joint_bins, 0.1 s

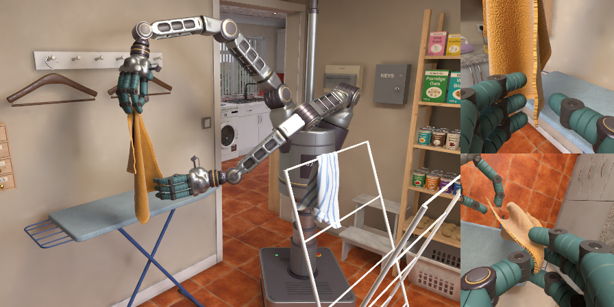R joints 46 21 -11 61 6 66 -33, 539 -901 1440, 33 -10 -94, 84 -42 34, 0, tips 0 -7 230, 37 -1 230, 0 21 236, -37 -5 230. L joints -34 105 25 53 -74 -33 102, 509 -805 1070, 3 -99 -12, -100 -3 0, 35, tips 0 33 231, 37 -29 235, 0 -30 234, -37 -28 235. Torso joints 298. Camera 2117 -471 1646, -97 0 -25, 0 100 -1

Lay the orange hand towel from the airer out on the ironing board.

128 128 128 128 128 128 128 0 128 128 128 128 128 128 128 128 128 128 128 128 128 128 128 128 128 128 128 34 128 127 128 128 129 128 128 129 128 128 129 128 128
